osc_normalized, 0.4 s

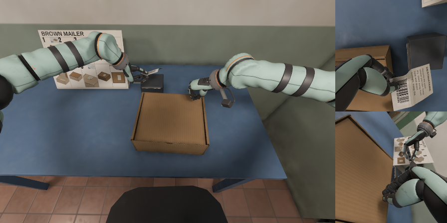R 476 -120 187, 17 -2 -99, 44 90 6, 0, tips 12 35 104, 18 42 105, 3 41 105. L 605 78 199, 48 -79 -39, 39 -21 90, 0, tips 13 -35 104, 18 -42 105, 3 -44 105. Base. Head -2 49. Camera 119 -3 592, 58 -2 -81, -3 -100 0

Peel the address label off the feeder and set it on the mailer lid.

[0.000, 0.000, 0.000, 0.000, 0.000, 0.000, 0.99, 0.000, 0.000, 0.000, 0.000, 0.000, 0.000, 0.000, 0.000, 0.000, -0.301, -0.121, 0.022, 0.084, -0.038, -0.054, 1.00, 0.000, 0.000, 0.000, 0.005, -0.023, 0.013, -0.002, 0.009, -0.003, 0.000, 0.000, 0.000, 0.000, 0.000]
